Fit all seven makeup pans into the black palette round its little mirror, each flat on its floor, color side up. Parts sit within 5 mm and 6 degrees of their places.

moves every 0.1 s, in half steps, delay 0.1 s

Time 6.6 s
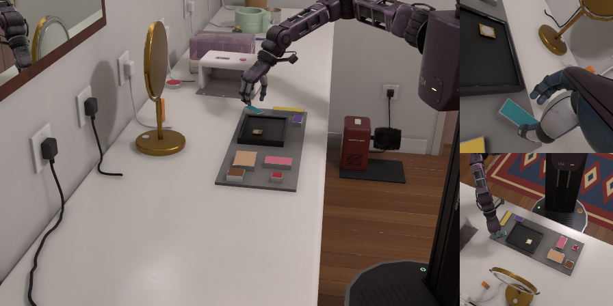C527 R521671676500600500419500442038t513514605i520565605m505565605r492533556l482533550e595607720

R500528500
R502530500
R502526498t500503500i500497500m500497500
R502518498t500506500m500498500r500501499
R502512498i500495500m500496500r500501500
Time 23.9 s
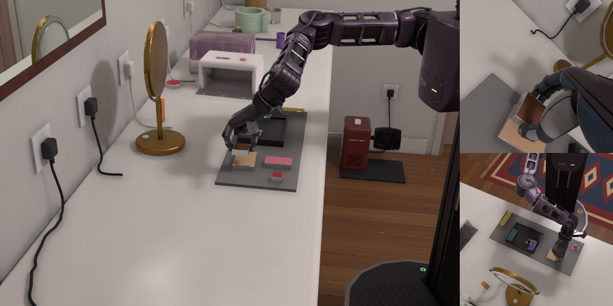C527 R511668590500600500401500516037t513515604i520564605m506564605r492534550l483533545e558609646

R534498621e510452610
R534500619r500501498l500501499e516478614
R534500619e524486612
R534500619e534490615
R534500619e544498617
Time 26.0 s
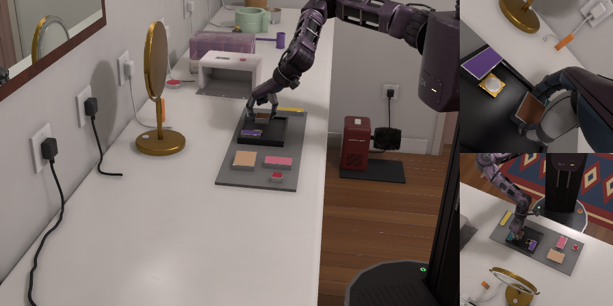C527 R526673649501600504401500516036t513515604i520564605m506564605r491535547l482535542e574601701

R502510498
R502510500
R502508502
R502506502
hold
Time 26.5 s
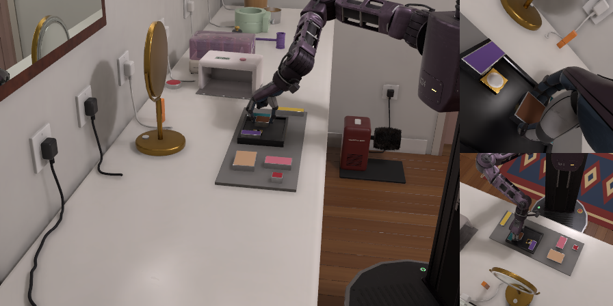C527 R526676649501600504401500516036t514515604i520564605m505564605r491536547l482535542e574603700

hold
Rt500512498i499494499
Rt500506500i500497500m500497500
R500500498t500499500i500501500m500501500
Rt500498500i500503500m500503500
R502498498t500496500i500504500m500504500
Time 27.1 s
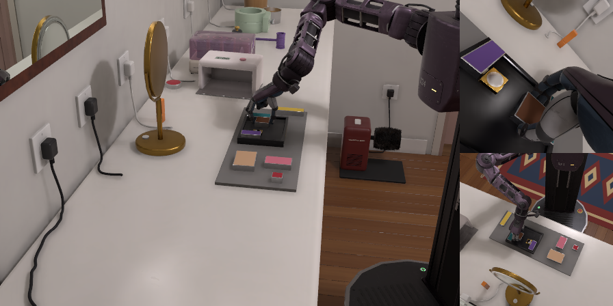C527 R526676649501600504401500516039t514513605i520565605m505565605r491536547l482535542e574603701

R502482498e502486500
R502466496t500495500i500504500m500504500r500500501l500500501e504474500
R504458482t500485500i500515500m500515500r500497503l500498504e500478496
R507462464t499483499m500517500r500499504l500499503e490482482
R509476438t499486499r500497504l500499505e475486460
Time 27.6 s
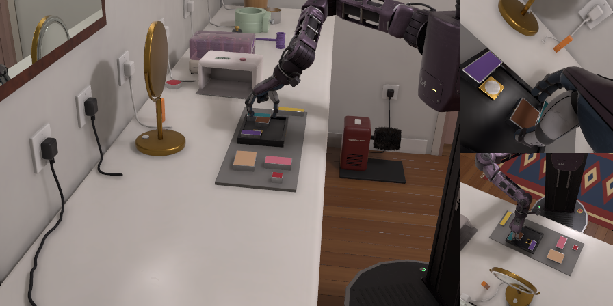C527 R527670647501600504401500516061t514503605i520577606m505576606r492535549l482534545e574599700

R513490416500500500500i500506500r500500505e463494439
R515498398498500500500l501499503e457484415
R516500390l501499502e459470399
R516498386498500502500r500500502l501500501e466466385
R518498388498500502500l500500501e476472388
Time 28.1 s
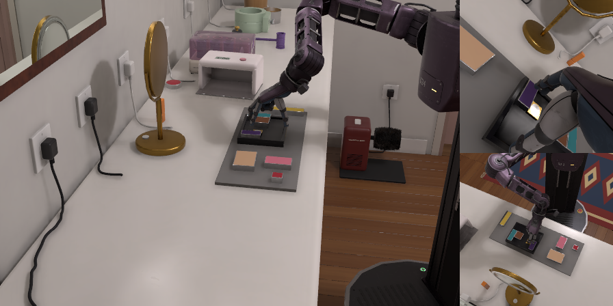C527 R530668623501600503401500516080t513493604i520586605m505585605r492534554l482533549e564595681

R518498390496500500500e486476386
R518502392e492488392
R513506406e495504412
R511512426498500502500
R509516454
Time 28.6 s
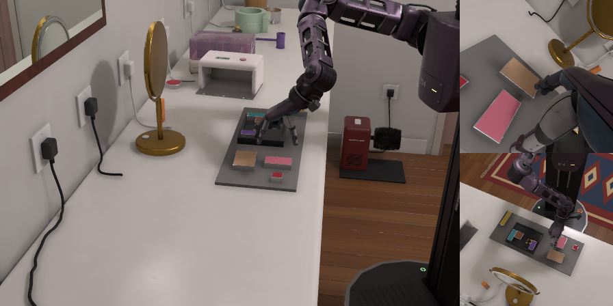C527 R533669596501600501401500517080t513493604i520586605m505585605r492534556l482533550e561591653

R504514474
R502508488
R502502496
hold
hold
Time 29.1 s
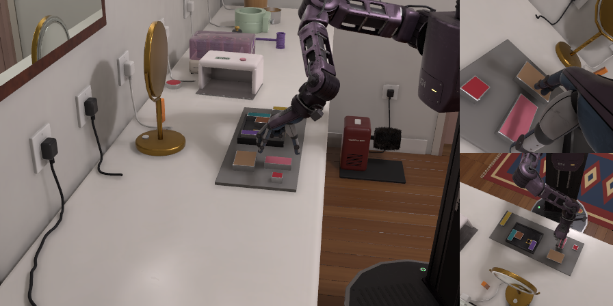C527 R534671591500600500401500517080t513493604i520586605m505585605r492534556l482533550e560594646

hold
R502512500
R502526502
R502532500
R502526498t500503501i500497500m500497500
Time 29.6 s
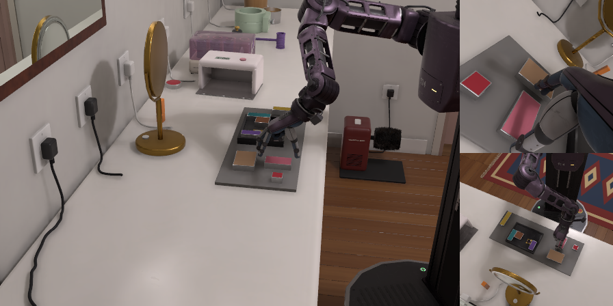C527 R534675592500600500401500517080t513493604i520586605m505585605r492534556l482533550e560596646

R502518498t500507501i499500500m500498500
R502512500i500499499m500495500
Ri500497500m500495500
Rt500503500i500496500m500495500
Ri500496500m500495500
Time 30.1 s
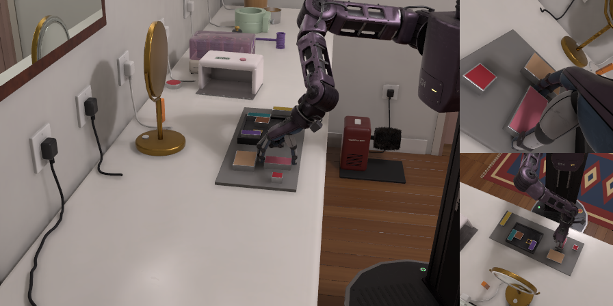C527 R534679592500600500401500517069t513499605i520582606m505580605r492534556l482533550e559599646

Rt500498500i500496500m501500500
Ri500496500
Ri500496500
Rt500499500i500496500
Rt500503500i500499500m500498500
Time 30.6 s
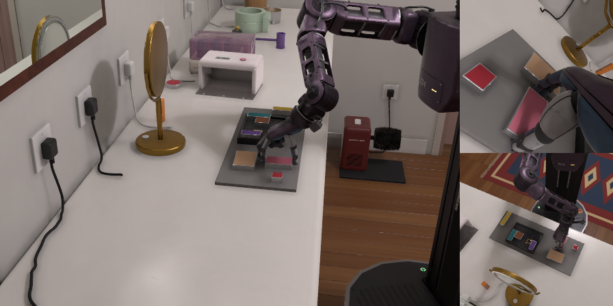C527 R534679592500600500401500517069t513497605i520577605m506579605r492534556l482533550e559599646

Rt500508501i500499500m499496500r500500498l500500499
Rt500514501i500497500m499493500l501500498
Rt500512501i499495501r500500497
R502496498i499493501m500494500l501501498
R502482498i499492501m500493500r500500498l501500498
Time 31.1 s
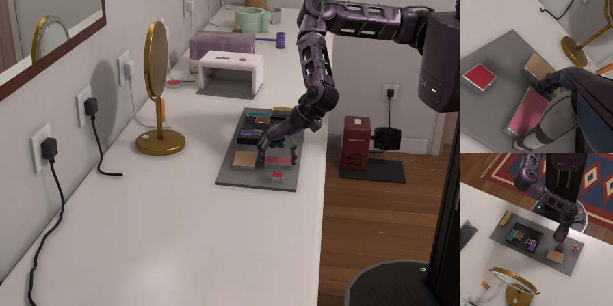C527 R534679592500600500401500517065t512500605i520577606m505577605r492534553l482533548e559599646

R502466502500498500500i500492500r500500498e504470508
R502452514500486500500t501511501i500493500r500500498l500500498
R504448528500472500500
R503460550500456500500m500495499r500500498l500500498
R505478570500442500500
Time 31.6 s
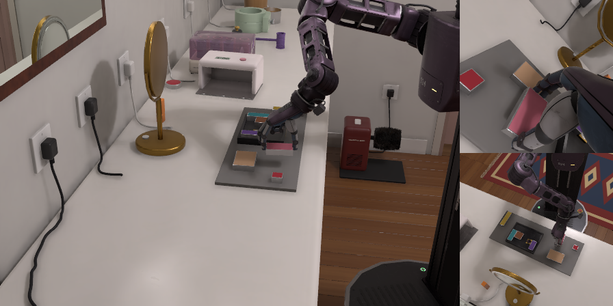C527 R534669596500600500400500503065t513499605i520576606m505576605r492534551l482533546e560592652

R509492584500436500500r500500498l500501498e522504642
R509496590500434500500e534528655
R509498594500434498500t500513501m500495500r500501499e548536651
R507500592500434498500e560532635
R507500588502436500500e564526613
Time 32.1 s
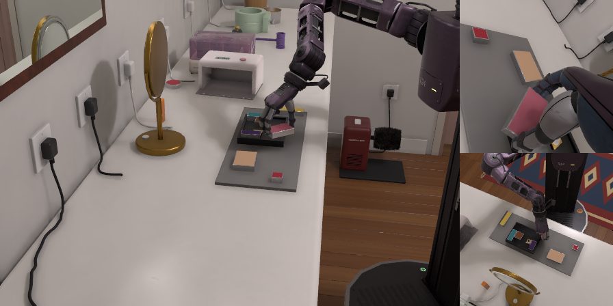C527 R535667619501600500415500447065t513499605i520576606m505576605r492534548l482534544e567594688

R507500586502438502500r500501499l500501499e563518589
R507498580500442500500e555510567
R503498574500446500500e549524557
R503500568500448502500e541542547
R505506562502446500500r499501499e531546534
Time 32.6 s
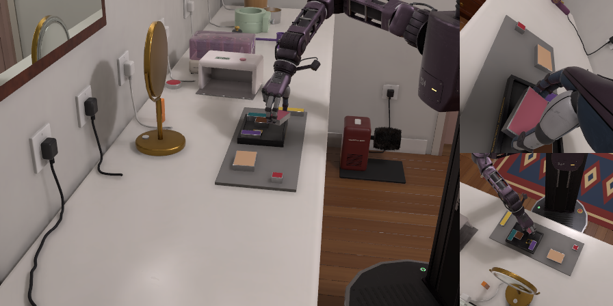C527 R537667640500600500453500412065t513499605i520576606m505577605r492535547l482535543e582600710

R507510552502450500500e516532516
R506512532500462500500
R504510514498478500500
R502506504500490500500
hold
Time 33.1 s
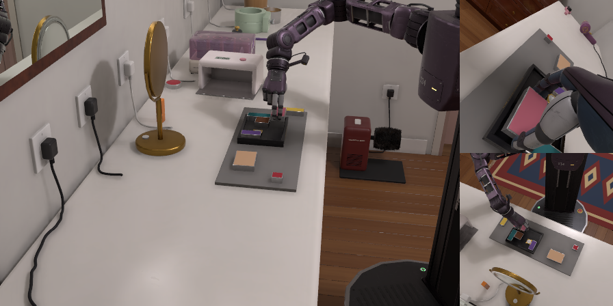C527 R537670650500600499484499401065t513499605i520576606m505577605r491536547l482535543e587607715

hold
hold
R500500496
R500504496
R500508496500502500500
R502510498
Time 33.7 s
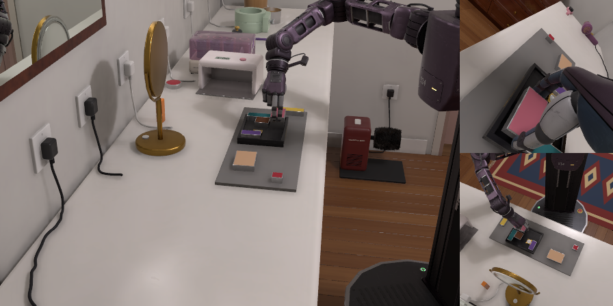C527 R537671650500600500484500401065t513499605i520576606m505577605r491536547l482535543e586608714

R502510500
R500510500
R498508498
R500510498
R502510500
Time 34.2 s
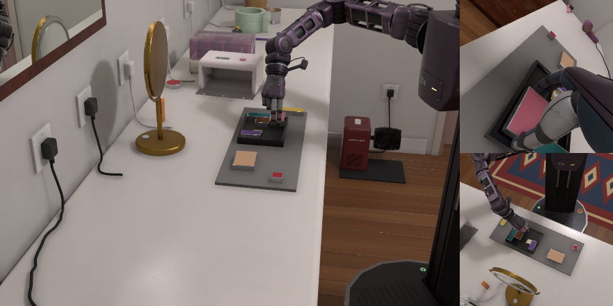C527 R537674650500600500484500401065t513499605i520576606m505577605r491536547l482535543e586609714

R502508500
R502504500
hold
hold
R502500500t499511501i499495500m501495500
R500502500t500505500i500498500m500498500
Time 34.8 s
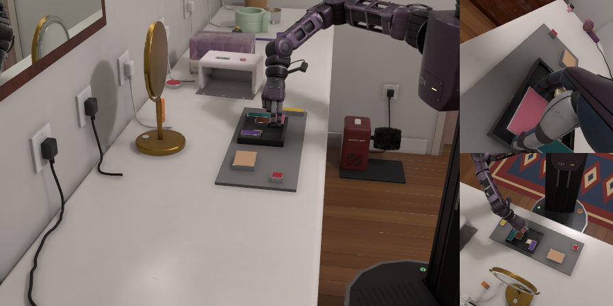C527 R537676651500600500484500401065t513499605i520576606m505577605r491536547l482535543e586610714

Rt500499500i500501500m500501500
R502496498t500497500i500502500m500502500
R502482498t500497500i500502500m500502500
R504466502t500501500i500499500m500499500r500498509l501498507
R510460516t500507501i500496500m500496500r500498508
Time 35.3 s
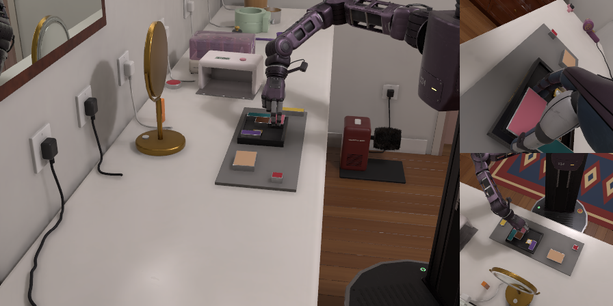C527 R537675651500600500484500401070t512496605i520579605m506579605r491536547l482535543e586609714

R521466538t500512501i500494501m500493500r500499504l500499504
R535480569t500508500i500491500m500491500r500500503l500500503
R545494591t500507499i500489500m500489500
R545506589t500505499m500495500
R539514577t500507499m500496500
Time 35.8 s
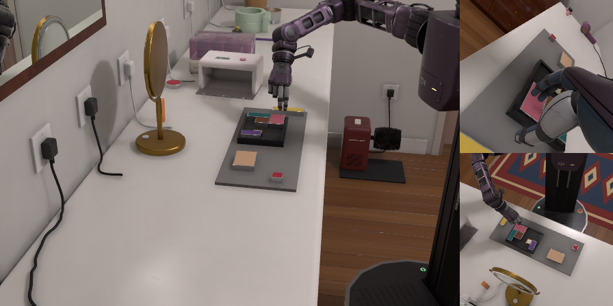C527 R543668664500600499483499401049t513507605i520569606m506569605r491534555l482533550e598609722

R525516550502502500500t500502500i500497500m500497500
R514514528t500503500i500500499m500498500
R506508510t500503500i500499500m500498500l500500499
Rt500502500i500501500m500501500
hold
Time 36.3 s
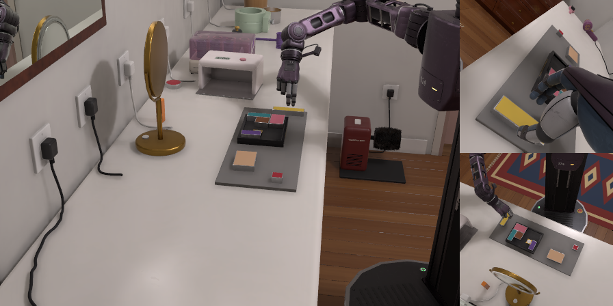C527 R549671677500600500483500402039t512513605i520564605m505564605r491534556l482533550e609611727

Rm500501500
hold
hold
Rl500500501
R500500498
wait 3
R500514498
R500528498
R500532498
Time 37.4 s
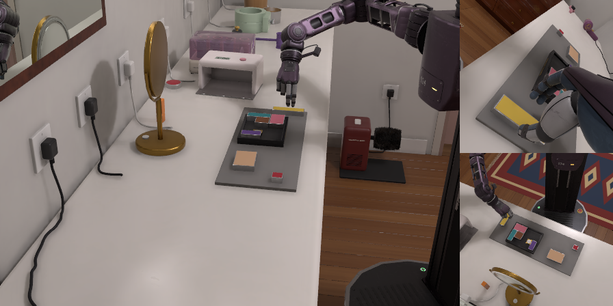C527 R549672677500600500483500402038t513514605i520564605m505565605r491534556l482533550e608611727

R500526498t500501500m500499500
R500518500t500506499i500497499m500497499r500500499l501500499
R500510500t500505500i500495500m500495500r501500500l501500500
R500504498t500505500i500495500m500495500r501500500
Rt500504500i500496500m500496500r500500501
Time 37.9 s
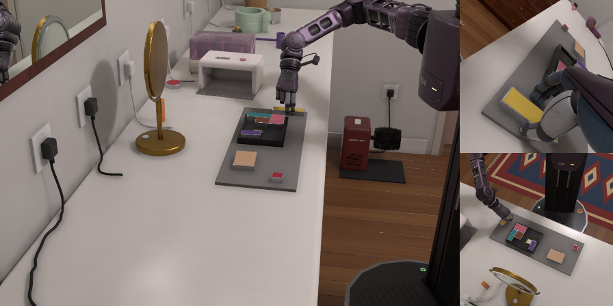C527 R549679677500600500483500402032t513518604i520562605m505563605r492534555l482533550e606612726

Rt500504500i500495500m500495500r499500500
Rt500504500i500495500m500495500
Rt500499500i500501500m500495500
Rt500504499i500499499m500499499
Rt501509498i499498499m500498499r500500498l500500498
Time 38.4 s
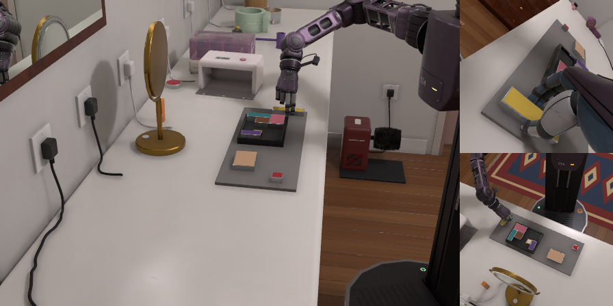C527 R549679677500600500483500402025t513520605i520557606m506557606r491534556l482533550e606612726

Rt501514496i499494499m500497498
Rt501512497i499495499r500500497
R502496498i500494499m499494498l501500498
R502482498r500500498
R500466498500502500500r500500498l501500498
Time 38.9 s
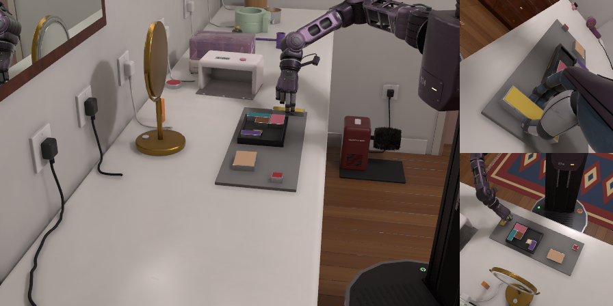C527 R549679677500600500483500402023t513522604i520558605m506558605r491534553l482533548e606612726

R492454490500512500500m500494498r500500498l500500498
R484450480500526500500
R470460468500544500500r500500498l500500498
R461478457500558500500
R453490447500564500500r500501498l500501498
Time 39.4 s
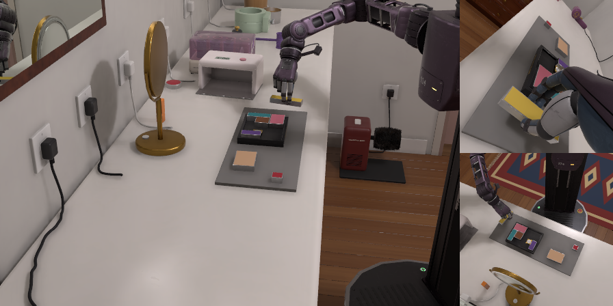C527 R546669673500600500465500406023t513522604i520557605m505557605r492533550l482533546e608611727

R449496443500566500500
R449498441500564500500
R447500441500566500500
R447500441500566502500i499494498r500501499l500501499
R447498441500566502500
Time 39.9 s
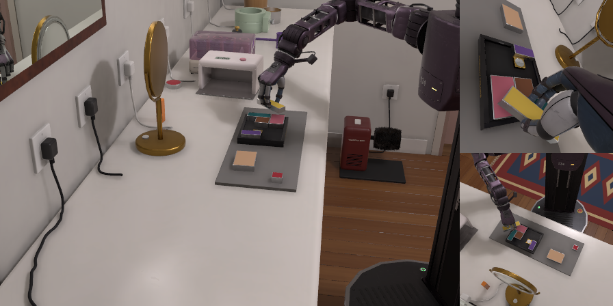C527 R532667659501600501419501441023t513522604i520557605m505557605r492534549l482534544e595609721

R447498441500566502500
R449502443500566502500
R457506451500562502500i499494499r500501499
R467510462500554500500
R480512476500538500500
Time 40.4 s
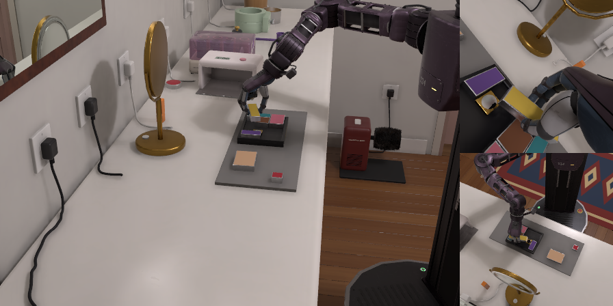C527 R519668645500600500400500496023t513522604i520557605m505557605r492535547l482535543e576611704

R490512486500524502500
Re484460476
R500502498
R502500498502500500500
hold
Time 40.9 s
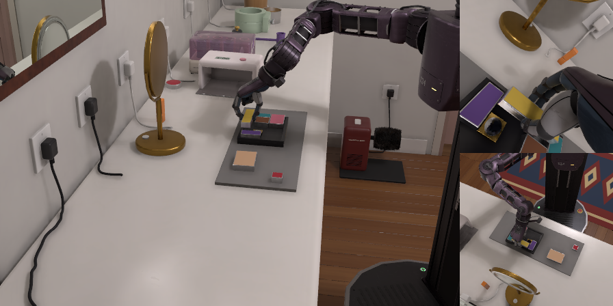C527 R515670642499600499401499516023t513522604i520557605m505557605r492536547l482535543e571613697

hold
R502498500
R504500502500498502500
R504502502
R504508500498498502500
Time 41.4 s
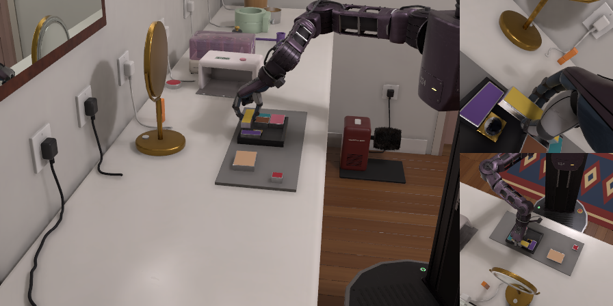C527 R515670642499600500401499515023t513522604i520557605m505557605r492536547l482535543e571613697

R504510498
R504510498
R504508498
R504510498
R504510498t500511497
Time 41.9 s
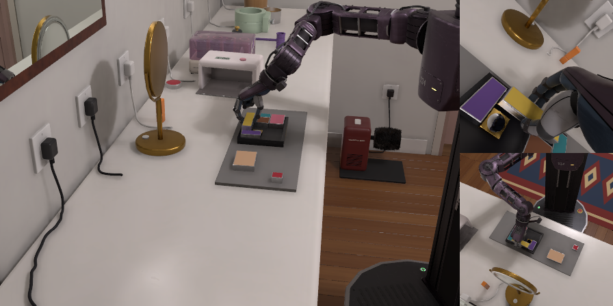C527 R516673642498600499401498514023t513522604i520557605m505557605r492536547l482535543e571614698

R502510498
R502508498
R500504498
hold
hold
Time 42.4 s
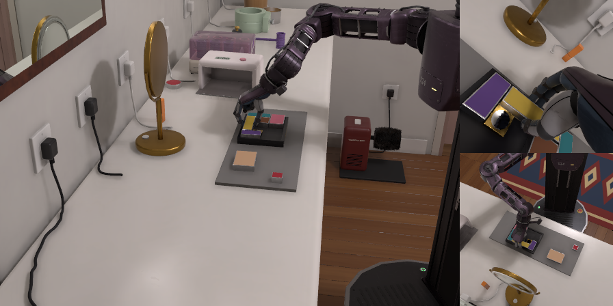C527 R516676642498600499401498514023t512522604i520557605m505557605r492536547l482535543e571616697

hold
hold
hold
R504498500
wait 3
Rt500506499i500497499m500497499
R502500498t500501500i500499500m500499500
Rt500498500i500502500m500502500
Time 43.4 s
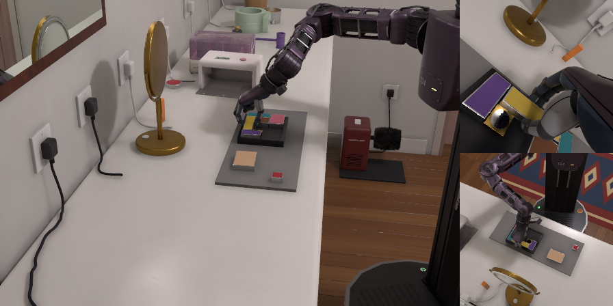C527 R516676642498600499401498514023t512522604i520557605m505557605r492536547l482535543e571616698

R502496498t500497500i500504500m500504500
R502482498
R500466496t500500499i500501500m500501500
R500460482t500490500i500510500m500510500r500500503l501498502
R501466464t500482500i500518500m500518500r500499503l500499502e480470472
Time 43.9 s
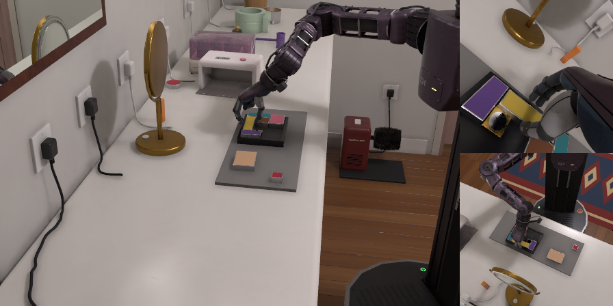C527 R516672642498600499401498514030t512518604i520561605m505561605r492536547l482535543e571614698

R497480438r500498506l500498505
R495492416502498498500r500499504l500499503
R495498398
R494498390t501498500r500500502l501500501
R494498388l501500501
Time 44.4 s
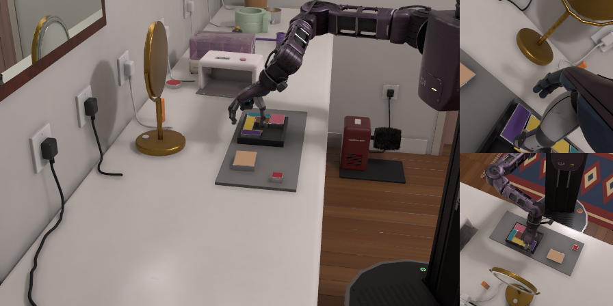C527 R515668624499600500401499514065t512501604i520578605m505578605r492534553l482533547e564611684

R496500390500498500500r500500502
R495506406l500500501
R497514426r500500501l500500502
R499516452
R500512474
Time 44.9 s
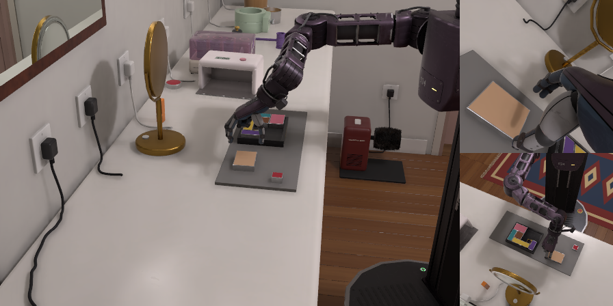C527 R513669599500600500401500513066t513500604i520578605m505579605r492534555l482533549e558614660

R502506490
R502502496500500500500
hold
hold
R502514500e500500498
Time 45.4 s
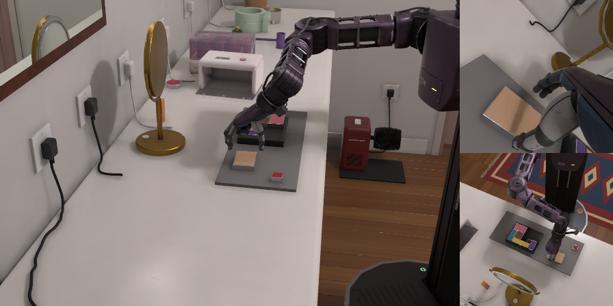C527 R513671595500600500401500513066t513500604i520578605m505579605r492534555l482533550e558616656

R502526500e500498496
R502530500e500496494
R502526500t500502500i500499500e500496496
R502518498t500507501i500497501m500497500e500496494
R502510498t500503500i500497500e500498496
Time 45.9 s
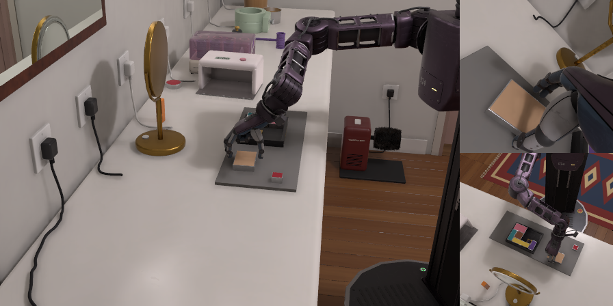C527 R513678596500600500401500513065t513501604i520578605m505579605r492534555l482533550e558615655

Rt500505500i500497500e500496498
Rt500499500i500501500m500499500
Ri500501500
Rt500505500i500495500m500495500
Rt500504500i500496500
Rt500504500i500496500m500495500
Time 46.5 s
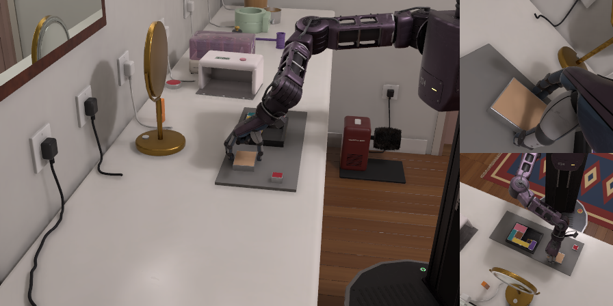C527 R513679596500600500401500513058t513504605i520575605m505575605r492534555l482533550e558615655

Rt500498500i500495500m500498500
Rm500501500
Rt500502500i500501500m500499500
Rt500509500i500501500m500497500r500500499l500500499
Rt501514499i500498500m500494499r500500497l500500498
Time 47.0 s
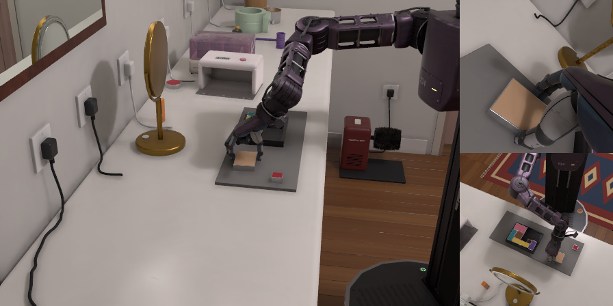C527 R513679596500600500401500513054t513505605i520571606m505572605r492534555l482533550e558615655

Rt500513499i499494500m500494499
R502484498i499493500m500492499l501500498e500478500
R504466500i499492500r500500498l501501498e498458500
R510450512t500512499r500500498
R518446528i500494499r500500498l500500498e504428524
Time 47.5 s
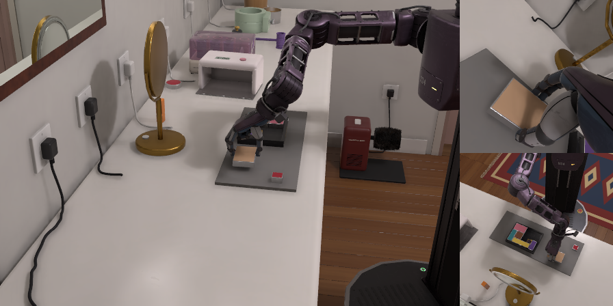C527 R513674596500600500401500513051t513507604i520570606m505571605r492534552l483533547e558611654

R527458548e507424538
R537476567500502500500r500500498l500500498e511448560
R545492581e515474580
R549498589500502498500
R551498591r500501498l500501499
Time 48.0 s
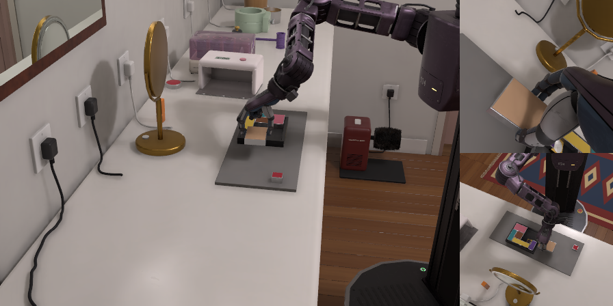C527 R521667612499600500401499514051t513507604i520570605m506570605r492534549l482533544e560597668

R549498587502502500500
R543504575
R533510556e523502552
R521512536500502498500t501513499r499501499l500501499
R512512520
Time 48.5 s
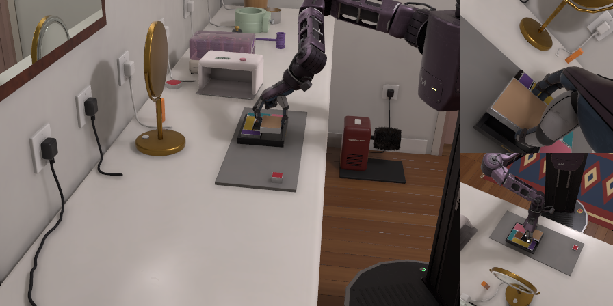C527 R532669632500600500401500515050t513507604i520570605m506570605r492535548l482534544e567597688

R506508506
hold
hold
hold
R502502500502500502500
R502504500502502502500
